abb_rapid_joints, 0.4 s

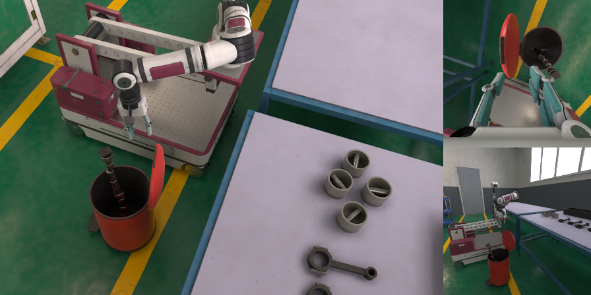R joints 65 64 -78 88 69 86 100, 241 -556 693, 14 -2 -99, -93 -35 -12, 48. Torso joints 124. Camera 698 -1299 1807, -13 57 -81, 94 34 9
MoveAbsJ [65.5,64.4,-77.5,88.4,68.9,85.7,100.5], vmax, fine, tool0;
g_MoveTo 48.4;
Set_torso [123.7];

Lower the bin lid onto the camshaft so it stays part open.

MoveAbsJ [60.2,66.7,-78.4,84.2,67.6,87.3,110.6], vmax, fine, tool0;
g_MoveTo 47.9;
Set_torso [124.6];
